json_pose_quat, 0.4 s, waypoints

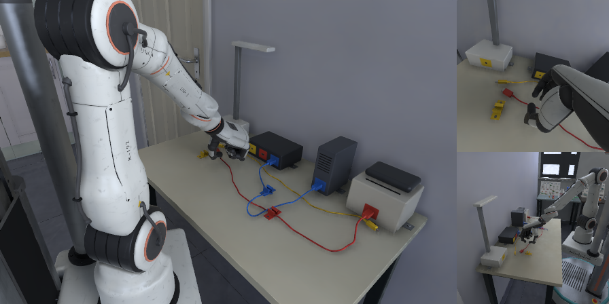R 372 417 25, -6 32 -94, 98 18 0, 7, tips 25 46 155, 25 88 157, 9 61 105, -14 57 93, -30 56 84. Base. Camera 117 -435 530, 26 84 -48, 96 -29 2
{"arm": {"position": [0.372, 0.417, 0.025], "rotation": [0.130, -0.632, -0.756, -0.106], "gripper": 0.007, "thumb": [0.025, 0.046, 0.155], "index": [0.025, 0.088, 0.157], "middle": [0.009, 0.061, 0.105], "ring": [-0.014, 0.057, 0.093], "little": [-0.030, 0.056, 0.084]}, "base": [0.000, 0.000, 0.000]}

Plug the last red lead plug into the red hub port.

{"arm": {"position": [0.368, 0.439, 0.001], "rotation": [0.130, -0.629, -0.759, -0.105], "thumb": [0.024, 0.046, 0.155], "index": [0.025, 0.087, 0.156], "middle": [0.009, 0.061, 0.106]}}
